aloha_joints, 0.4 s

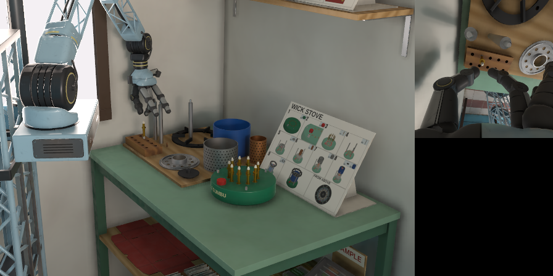R joints -79 47 -12 93 8 43 116, 308 669 967, 3 -5 -100, 62 -78 6, 17, tips 0 -21 176, 30 125 157, 0 19 178, -30 124 157. Torso joints 610. Base. Camera 386 -1726 1717, 7 94 -34, 100 -8 1
[-1.377, 0.815, -0.205, 1.627, 0.146, 0.752, 2.021, 0.11, 0.000, -0.021, 0.176, 0.030, 0.125, 0.157, 0.000, 0.019, 0.178, -0.030, 0.124, 0.157, 0.610, 0.000, 0.000, 0.000]

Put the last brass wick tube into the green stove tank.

[-1.374, 0.834, -0.198, 1.632, 0.153, 0.720, 2.017, 0.11, 0.000, -0.021, 0.176, 0.030, 0.125, 0.157, 0.000, 0.018, 0.178, -0.030, 0.125, 0.157, 0.610, 0.000, 0.000, 0.000]
